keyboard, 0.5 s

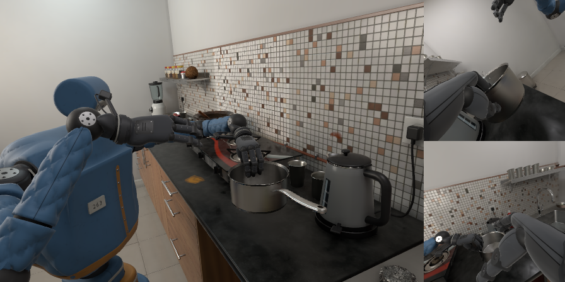R -103 174 674, 35 56 76, 94 -21 -28, 96, tips 17 -13 122, 29 106 124, 6 107 125, -18 107 121. L 94 357 831, 8 91 -42, -16 42 89, 0, tips 16 -39 123, 24 -53 124, 6 -53 124, -14 -61 121. Camera 525, -2 28 96, 100 8 0

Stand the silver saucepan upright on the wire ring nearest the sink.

L> a33 r37 w104 k1
